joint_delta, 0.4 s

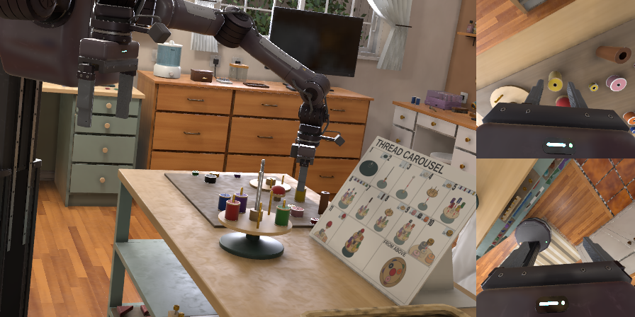R joints 6 126 -1 128 -69 31 131, 366 -353 339, -1 0 -100, 0 -100 0, 110. L joints 86 57 -122 54 -59 18 -76, 509 562 59, -1 -1 -100, 20 -98 1, 48. Torso joints 822. Base. Camera 915 -1335 542, -30 93 -22, 94 33 13

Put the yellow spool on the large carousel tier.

R505498495502499500499500 L453476508455531512503460 B500500500
